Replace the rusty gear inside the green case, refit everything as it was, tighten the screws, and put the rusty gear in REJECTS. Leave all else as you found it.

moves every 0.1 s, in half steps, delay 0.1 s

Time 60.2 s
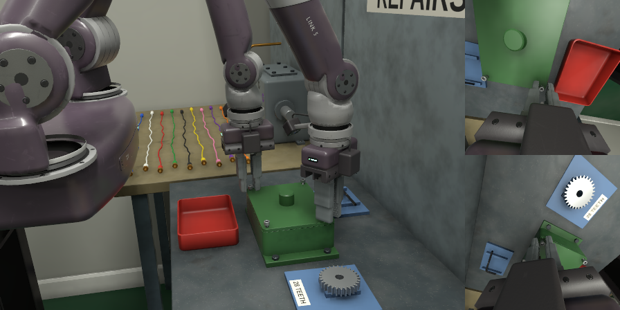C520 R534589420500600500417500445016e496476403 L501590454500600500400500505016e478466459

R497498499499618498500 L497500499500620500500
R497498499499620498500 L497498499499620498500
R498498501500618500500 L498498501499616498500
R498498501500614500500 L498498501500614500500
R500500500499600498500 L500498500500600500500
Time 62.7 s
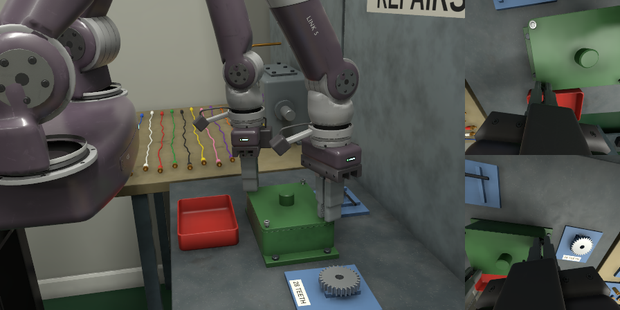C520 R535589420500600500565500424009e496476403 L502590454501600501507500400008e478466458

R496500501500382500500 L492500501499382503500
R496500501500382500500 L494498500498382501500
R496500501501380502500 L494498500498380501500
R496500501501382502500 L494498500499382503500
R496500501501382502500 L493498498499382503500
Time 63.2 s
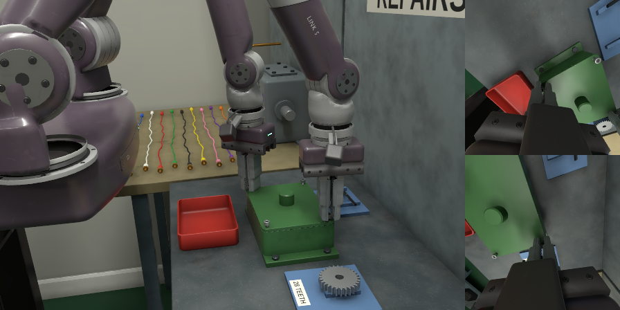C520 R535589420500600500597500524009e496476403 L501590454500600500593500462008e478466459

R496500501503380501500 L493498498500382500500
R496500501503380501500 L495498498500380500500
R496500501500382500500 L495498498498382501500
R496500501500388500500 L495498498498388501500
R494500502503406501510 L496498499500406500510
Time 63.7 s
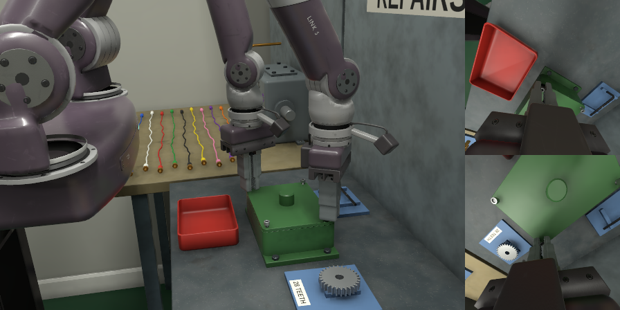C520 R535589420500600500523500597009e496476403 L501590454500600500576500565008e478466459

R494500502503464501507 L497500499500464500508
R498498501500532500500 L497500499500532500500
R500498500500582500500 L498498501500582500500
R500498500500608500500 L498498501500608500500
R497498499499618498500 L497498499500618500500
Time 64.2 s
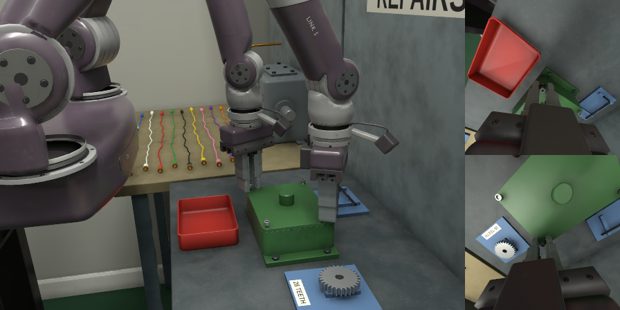C520 R534589420500600500552500585016e496476403 L501590454500600500593500537016e478466459

R497498499499620498500 L497498499500620500500
R498498501500620500500 L498498501500620500500
R498498501500618500500 L500500500500618500500
R498500501498620501500 L500500500500620500500
R497500499498618501500 L498498501500618500500
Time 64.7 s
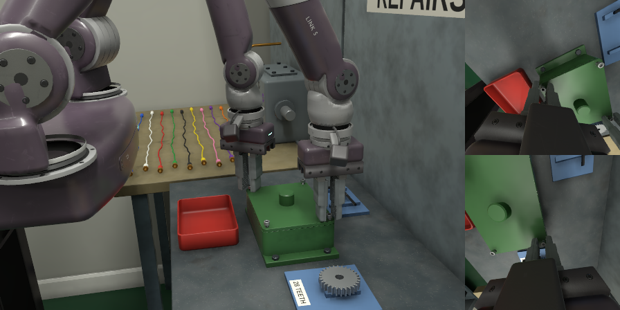C520 R534589420500600500600500490016e496476403 L501590454500600500574500433016e478467458

R497498499499620498500 L497498499500620500500
R497498499499618498500 L497498499502618499500
R498498501500618500500 L497500499502618499500
R500498500500620500500 L498500501500620500500
R500498500499620498500 L498500501500620500500
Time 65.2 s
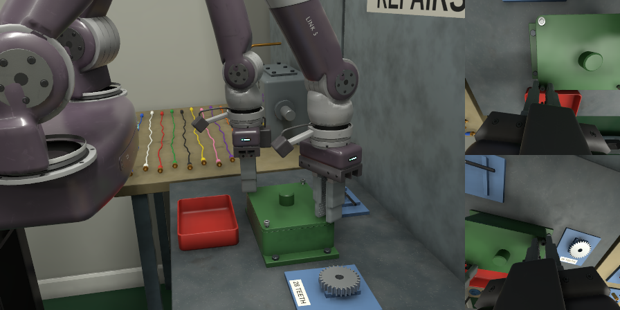C520 R534589420500600500534500406016e496476403 L501591454500600500472500404016e479466458

R497500499499618498500 L500498500500618500500
R497500499500620500500 L499498498500620500500
R497498499500620500500 L497498499500620500500
R498498501499620498500 L497498499499620498500
R498498501499620498500 L498498501499620498500
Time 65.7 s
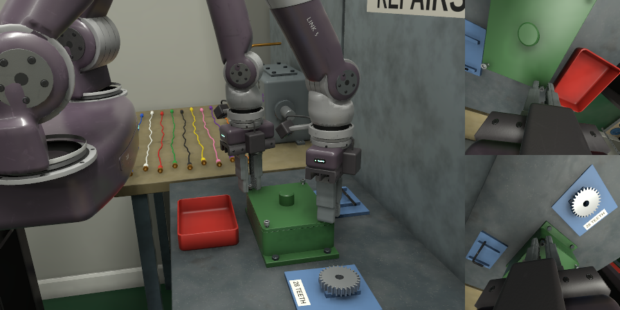C520 R534589420500600500431500428016e496476403 L501590454500600499401500483016e479466459

R498498501500620500500 L498500501502620499500
R497498499500618500500 L498500501502618499500
R497498499499620498500 L497498499500620500500
R498498501499618498500 L497498499500618500500
R498498501499612498500 L497498499500614500500
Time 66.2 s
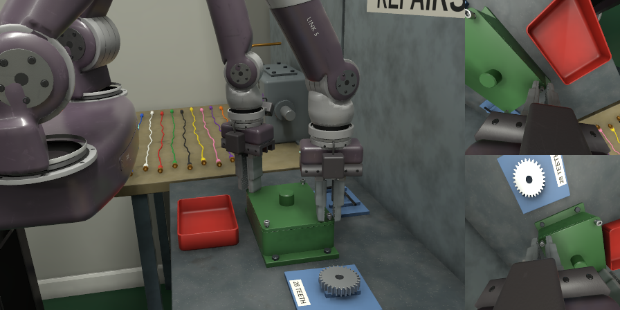C520 R534589420500600500405500531016e496476403 L501591454500600500441500581016e478467459

R497498499500596500484 L498498501500596500484
R497498499500534500500 L498498501499532498500
R498500501500466500500 L498500501499466498500
R496500501500418500500 L498500501500418500500
R496500501500392500500 L498498501500392500500
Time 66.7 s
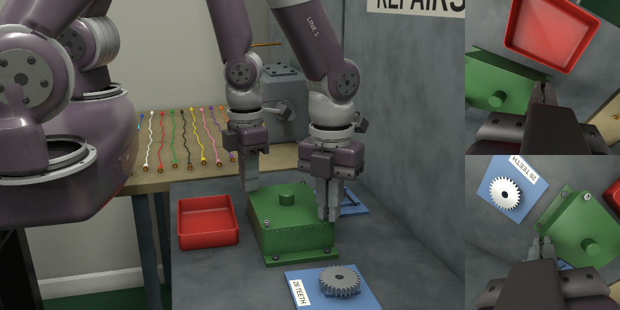C520 R535589420500600500408500539008e496476403 L501590453500600499449500586008e478467459

R496500501501382502500 L498500501500382500500
R496500501501380502500 L498500501500382500500
R496500501501380502500 L497500503500382500500
R496500501501380502500 L497500503498382501500
R496500501501382502500 L497500503498382501500
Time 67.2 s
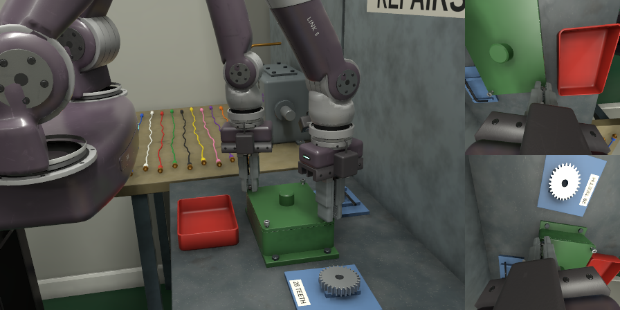C520 R535589420500600500424500435008e496476403 L501590453501600499400501493008e478466459

R496500501500380500500 L495500504501380502500
R494500502500380500500 L495500504501380502500
R494500502501382502500 L494500502501382502500
R494500500499380503500 L494500502501380502500
R494500500501378502500 L494500502498380501500
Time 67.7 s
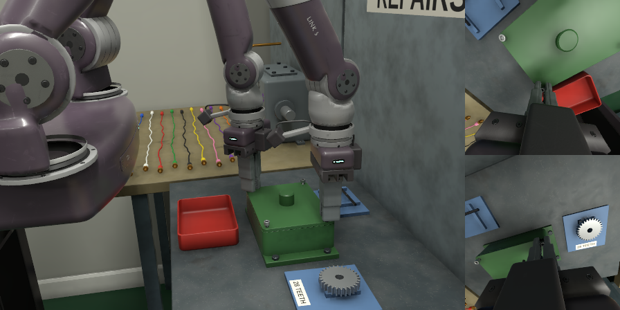C520 R535589420500600500525500403008e496476403 L501590453501600501463501407008e479466458

R496500499501382502500 L492500503498382501500
R496500499500380500500 L492500503501380502500
R496500499500382500500 L492500501501380502500
R496500499500380500500 L494500500501380502500
R496500499500380500500 L494500500498380501500
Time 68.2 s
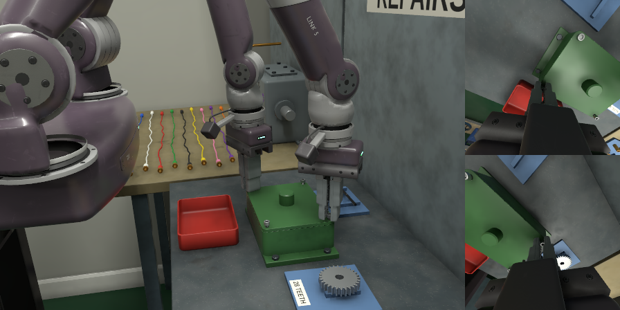C520 R535589420501600500598500480008e496476403 L501590454500600501567501426008e478466458

R496500499499382503500 L494500500498382501500
R496500499499382503500 L494500500499380503500
R496500499501380502500 L496500499501380502500
R496500499502380499500 L496500499500382500500
R496500499500382500500 L496500499500382500500
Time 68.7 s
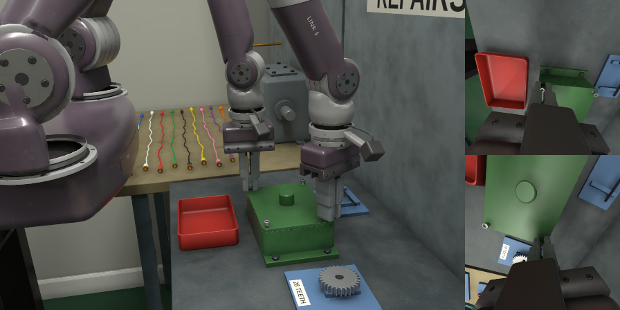C520 R534589420500600500561500579008e496476403 L501590454500600500596500527008e479466459

R498500501501386502500 L496500499500386500500
R498500501501400502500 L497500499500400500500
R498500501500440500500 L497500499500440500500
R497500499500478500500 L497500499500478500500
hold
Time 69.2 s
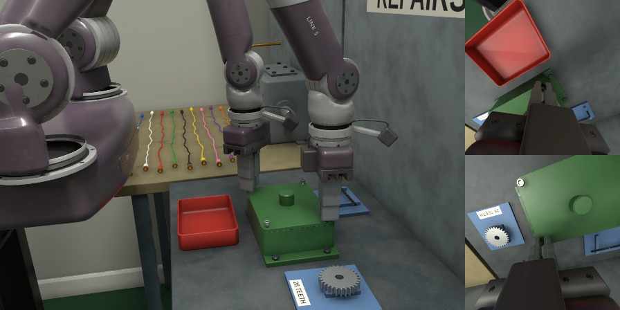C520 R534589420500600500495500600008e496476403 L501590454500600500555500583008e479466458

hold
R498500501500500500511 L497500499500500500512
hold
hold
hold
R497494499500506500500 L498494501500504500500
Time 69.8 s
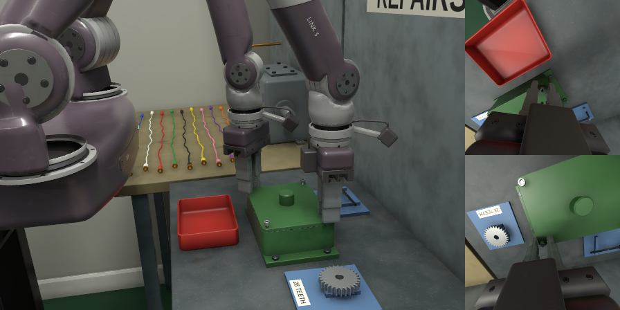C520 R534589420500600500495500600019e496476403 L501591454500600500555500583020e479467458

R497478499500532500500 L498480501500518500500
R496462495499560498540 L501466497500536500530
R491462482499574498540 L509462488500548500500
R485474463500578500540 L515468478500554500500
R476486438500580500519 L533480461500556500500
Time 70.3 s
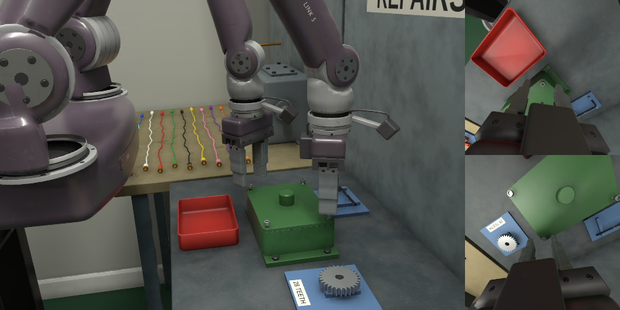C520 R533582418500600500539500592059e493470399 L502584452499600500577500564050e475462458

R468492416500584500500 L548492445500560500500
R466494404500588500500 L553498441500560500500
R463496401498590501500 L550502444500554500500
R465496415498578501500 L535512460498534501500
R472494433498562501500 L518526479497514499500
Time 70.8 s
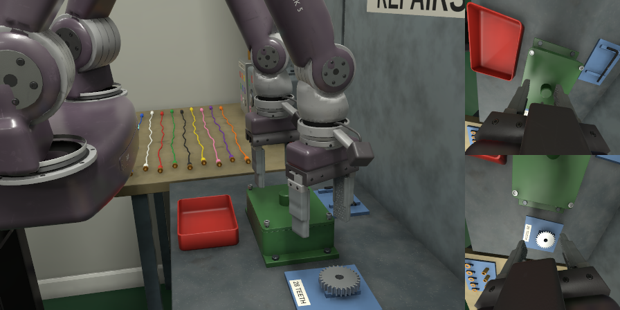C520 R526581394500600501593499536068e489464386 L515583439499600501598501517050e480467451

R483496464498536501500 L506534492
R493498487 L501534497499500498500
L499522503
hold
hold
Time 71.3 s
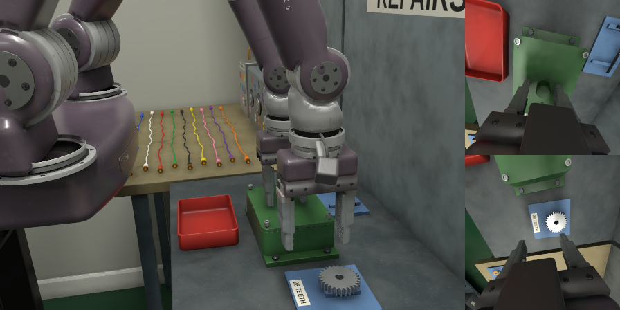C520 R523580387500600500599500514068e488463383 L517591437499600500599501514050e484473449

hold
hold
L499502503
L501504504500500500460
L501502502500500500460
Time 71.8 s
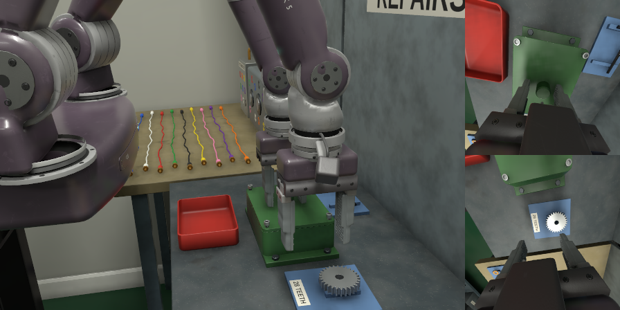C520 R523580387500600500599500514068e488463383 L517591437499600500599501514050e484473449

L498500501500500500460
L496500501500500500490
L496498501500500500490
L496494501500500500490
L496486501
L498476501
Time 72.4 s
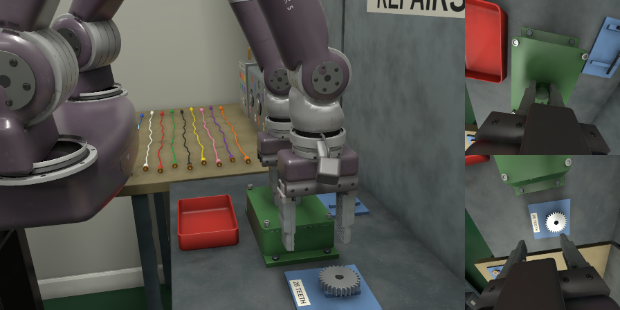C520 R523580387500600500599500514068e488463383 L517590437499600500599501514027e483472449

L498474501
L498480501
hold
hold
hold
hold
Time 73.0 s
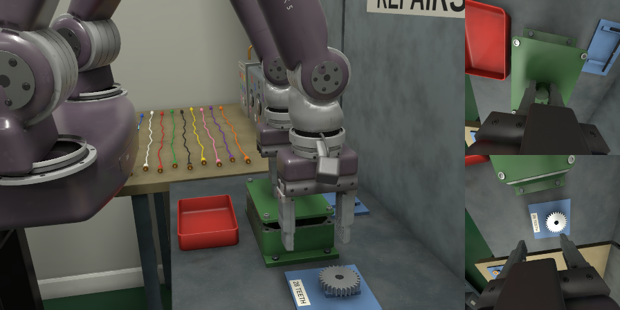C520 R523580387500600500599500514068e488463383 L517587437499600500599501514027e482470450

hold
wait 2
L496490518
R498498505 L496486537
R496498531 L497484556
R494498560 L495486570
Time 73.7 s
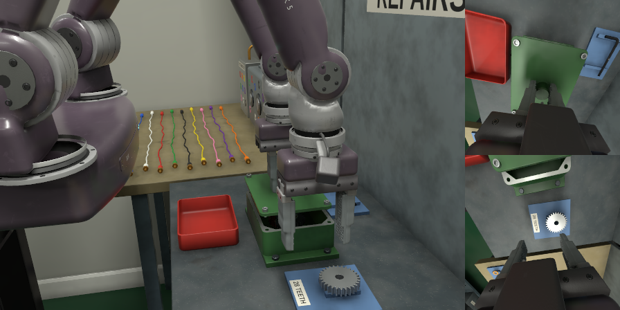C520 R523580389500600500599500514068e488463384 L517585444499600500599501514027e482468454

R491498582 L495492582
R491498594 L494496591
R491498601 L494496596
R489498601 L494496596
R489498601 L494496596
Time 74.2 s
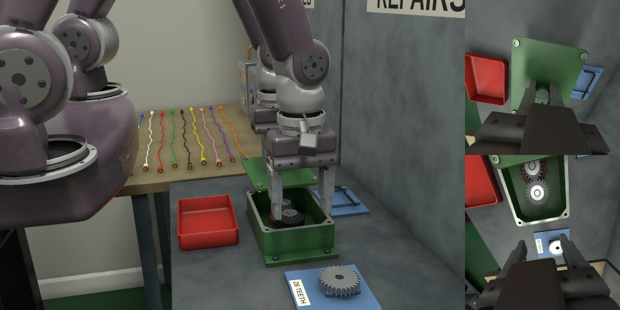C520 R520580414500600499599500514068e486464399 L515585468499600500599501514027e481466469

R491498599 L494496596
R491504588 L495496593
R493510575 L495496587
R494524549 L495496570
R496536525 L497494550
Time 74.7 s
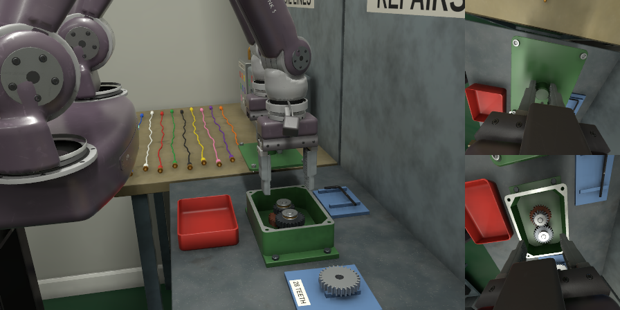C520 R518583436500600500599500514068e485470411 L514585491499600499599501514027e480466483

R498526507 L498494524
R499508498
L497496499
hold
hold
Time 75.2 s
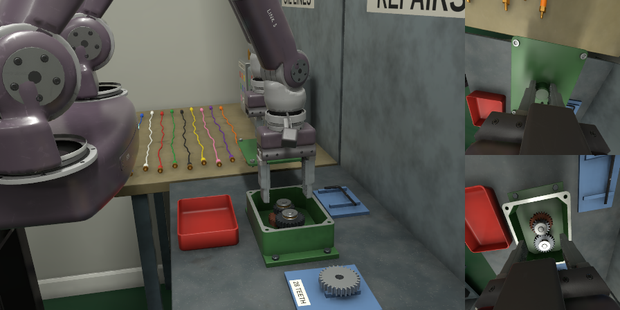C520 R518587437500600500599500514068e486472413 L513585495499600500599501514027e480466485

L499496498
L501496496
hold
L501494496
hold
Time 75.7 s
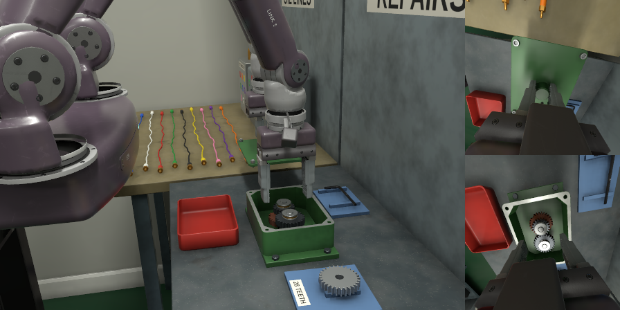C520 R518587437500600500599500514068e486472413 L514585495499600500599501514027e480466485

hold
hold
R500508483
R501516468
R502526470
R501532478
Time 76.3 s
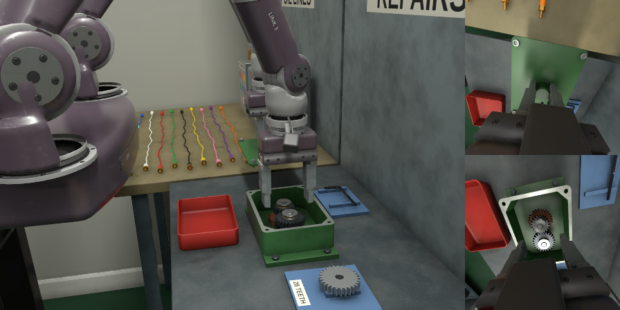C520 R519589433500600500599500514068e488474411 L514585495499600500599501514027e480466485

R500530489 L497496499
R499522496
R497512499
hold
R497500499
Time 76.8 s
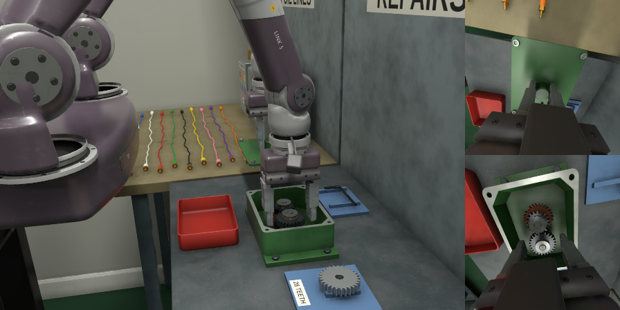C520 R519596432500600500599500514068e490478412 L514585495499600500599501514027e480466485

R497498499500500500460
R499500498500500500460
R499500498500500500460
R497500499500500500490
R497500499500500500490
R497500499500500500490
hold
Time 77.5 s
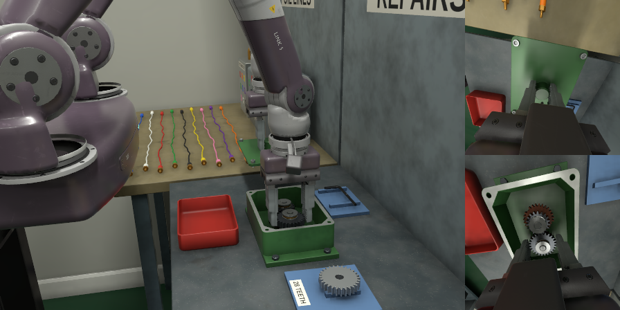C520 R519596432500600500599500514053e490478412 L514585495499600500599501514027e480466485

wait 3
R497484499
R499468498
R505450496
R515440495
R541454490499500498500
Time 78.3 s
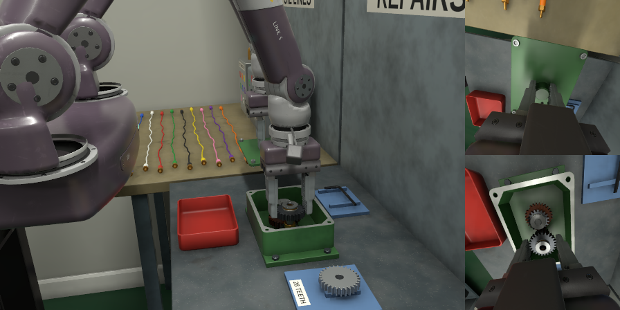C520 R520588432500600500599500514053e488472409 L514585495499600500599501514027e480466485

R559480486
R569494486
R571496485
R567496485
R567498485
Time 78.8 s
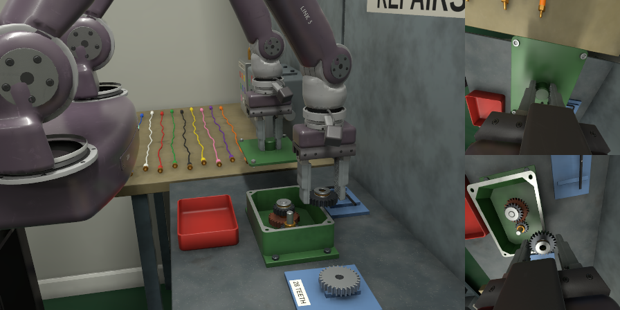C520 R537584428499600500599501515053e496477406 L514585495499600500599501514027e480466485

R562504484
R559514486
R539532490
R515548495
R502556499
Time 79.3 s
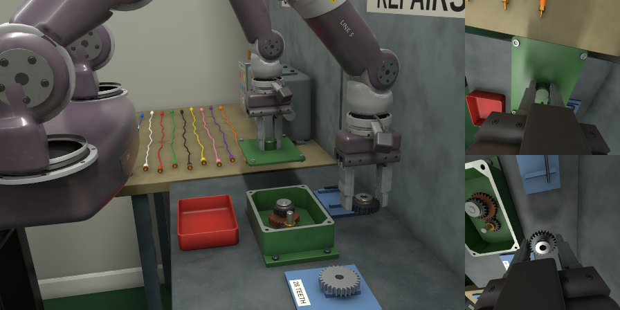C520 R552590426499600500599501514053e504488405 L514585495499600500599501514027e480466485

R497556499
R497546499
R497532499
R497522499
R497514499
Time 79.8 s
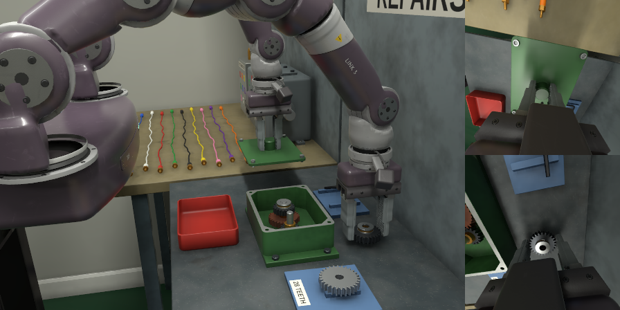C520 R552603426500600500599500514053e506497406 L514585495499600500599501514027e480466485

R497506499
hold
hold
R497502499500500500513
hold
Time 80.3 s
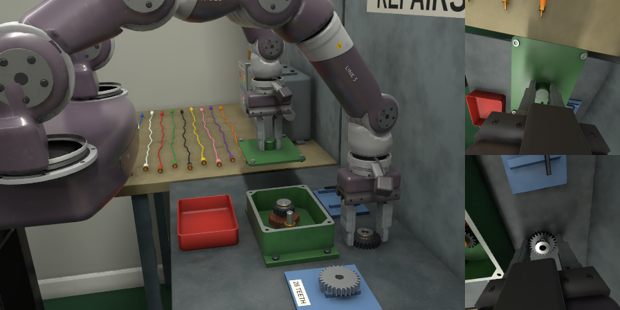C520 R552604426500600500599500515053e506498406 L514585495499600500599501514027e480466485

hold
hold
R497492499
R497468499
R497442499
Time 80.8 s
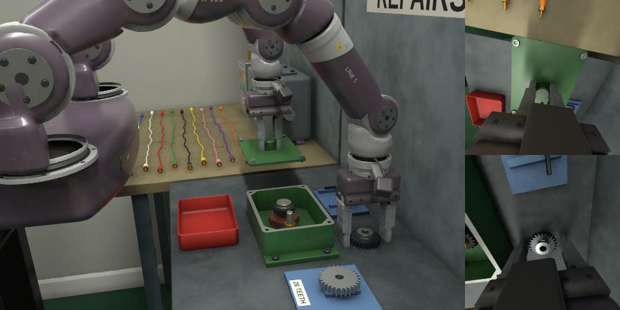C520 R552603426500600500599500515066e506496406 L514585495499600500599501514027e480466485

R492416501
R481408507500500500488
R452434521
R420468537
R404490547
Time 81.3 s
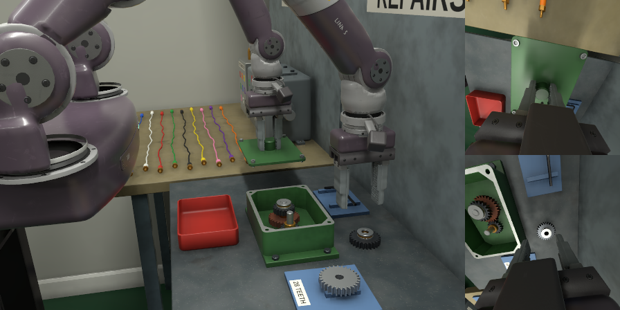C520 R545585429501600500599499515054e497479407 L514585494499600500599501514027e480466485

R400498548
R402502547
R407506544
R436530529
R467552514
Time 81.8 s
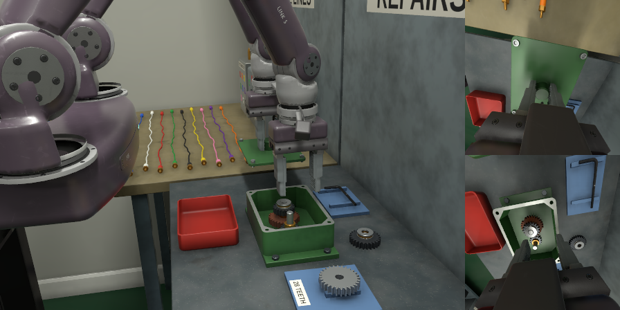C520 R520586441501600500599499515054e486475416 L514585495499600500599501514027e480466485

R487550505
R493534498
R497516497
hold
hold
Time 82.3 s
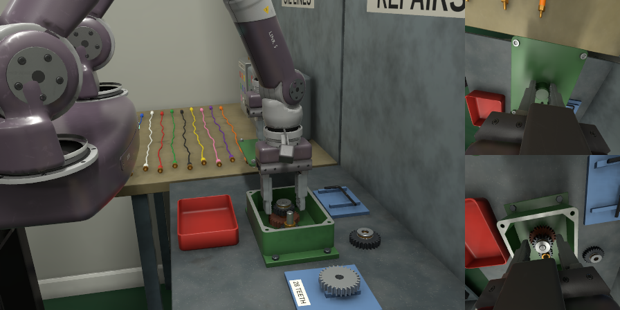C520 R518596442500600500599500514054e488480418 L514585495499600500599501514027e480466485

R497498499500500500460
R499500498500500500460
R499500498500500500460
R499500498502500499490
R497500499502500499490
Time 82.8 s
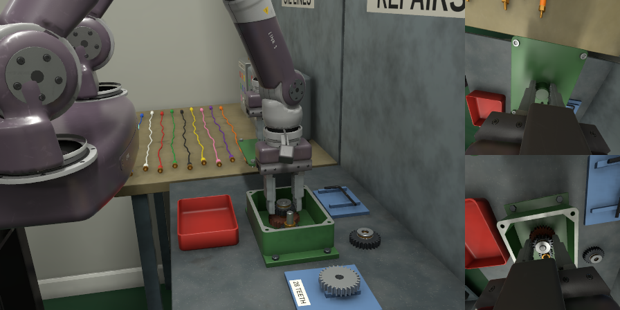C520 R518596443500600500599500514041e488480418 L514585495499600500599501514027e480466485

R497500499500500500490
hold
hold
hold
hold
R497484499
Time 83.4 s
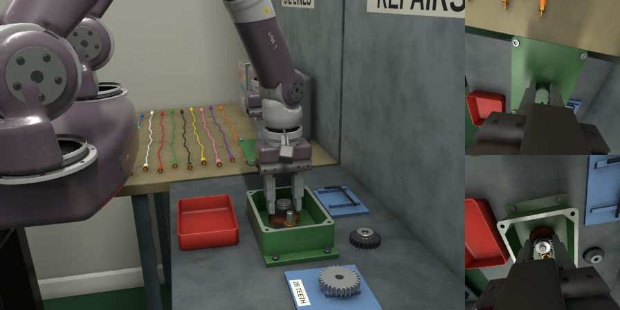C520 R518596443500600500599500514041e488480418 L514585495499600500599501514027e480466485

R499464498
R509446497
R524442496
R549458495
R566482496
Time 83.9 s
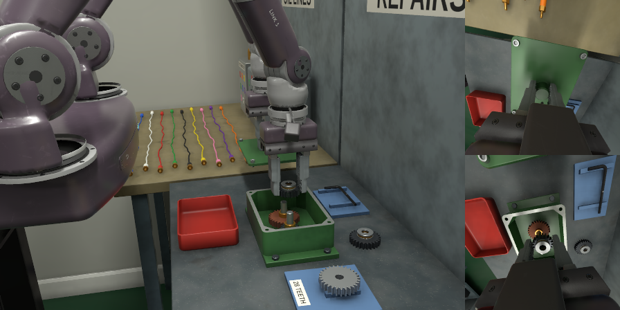C520 R523584442500600500599500514041e488474415 L514584495499600500599501514027e480466485

R575496495
R576498494
R574500493
R570506494
R551524495
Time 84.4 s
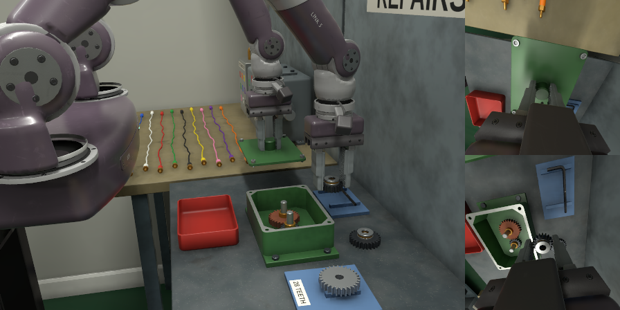C520 R544585442499600500599501515041e498484413 L514585495499600500599501514027e480466485

R528546496
R512558498
R502560499
R497552499
R495542498
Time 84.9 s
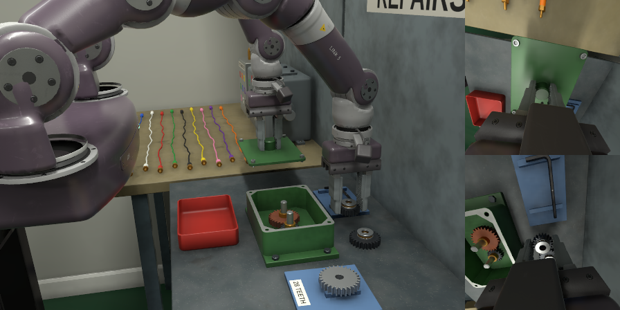C520 R548599441499600500599501514041e502497415 L514585495499600500599501514027e480466485

R497528497
R497518499
R497506499
R497502499
hold
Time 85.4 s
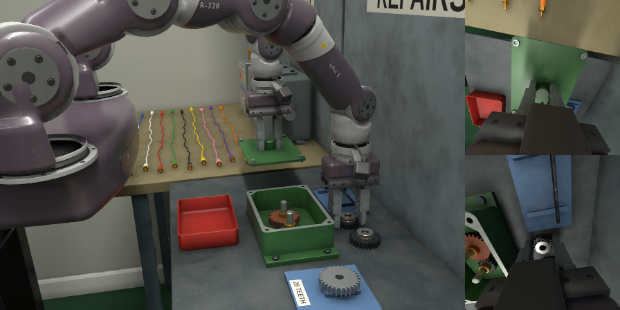C520 R548604441500600500599500515041e503500415 L514585495499600500599501514027e480466485

hold
R497502497500500500513
hold
hold
hold
R497482499
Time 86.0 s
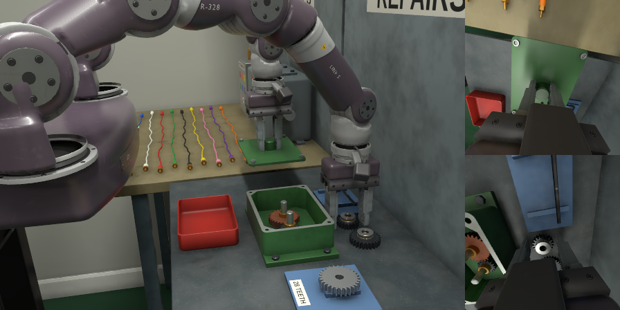C520 R548604441500600500599500515054e503501415 L514585495499600500599501514027e480466485

R497456499
R496430499
R491410499
R468420499500500500515
R430450501
